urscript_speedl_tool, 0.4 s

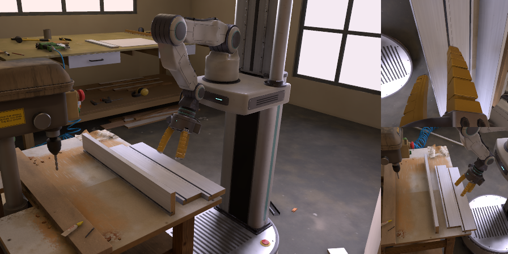R -46 548 1146, -28 88 -39, -57 -47 -67, 73. Camera 599, 1 36 93, 100 -3 0

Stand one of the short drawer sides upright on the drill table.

speedl(in_tool([0.003, -0.007, 0.002, -0.01, 0.00, -0.02]), a=5)
rq_move(71)
